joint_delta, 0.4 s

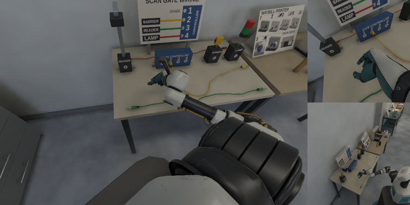R joints -14 49 121 13 -57 118, 467 -388 91, 61 44 -66, 41 -89 -21, 15, tips 15 26 124, 15 68 125, 6 43 74, -10 40 66, -21 39 60. Torso joints 322. Base. Head -40 52. Camera 73 -54 612, 43 -39 -81, -64 -77 3

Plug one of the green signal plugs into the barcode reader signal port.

R423498529502628359499t500500500i500499500m500500500r500501499l500500499 B500500500 E500500
